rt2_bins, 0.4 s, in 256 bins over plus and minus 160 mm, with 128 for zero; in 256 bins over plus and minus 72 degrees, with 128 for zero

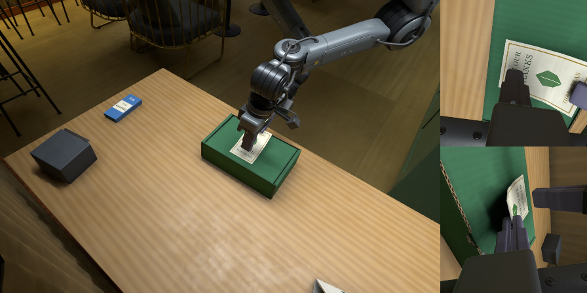R 237 9 109, 87 -2 -50, 50 -1 87, 0. L 323 13 115, 12 -6 -99, -99 1 -12, 0. Base. Camera 775 205 678, -55 -34 -77, -57 82 5

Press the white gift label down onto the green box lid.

0 125 128 120 128 128 128 255 127 125 108 128 128 127 255 128 128 128
